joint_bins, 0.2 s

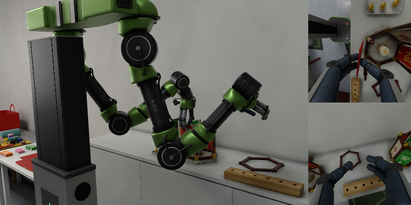R joints 50 9 129 70 -107 69, 500 -453 286, 81 -12 -58, -15 -99 0, 32, tips 0 -25 145, 12 24 147, -12 24 147. L joints -40 26 103 -21 -101 -151, 503 -90 187, -11 1 -99, 99 -2 -11, 0, tips 0 7 145, 12 -8 147, -12 -9 146. Torso joints 811. Base. Camera -615 -943 509, 72 68 -14, 69 -73 -3

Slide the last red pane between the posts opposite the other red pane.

128 128 128 128 128 128 64 128 128 128 128 128 128 128 128 128 128 128 129 128 128 129 0 128 128 128 128 128 128 128 128 128 128 128 128 128
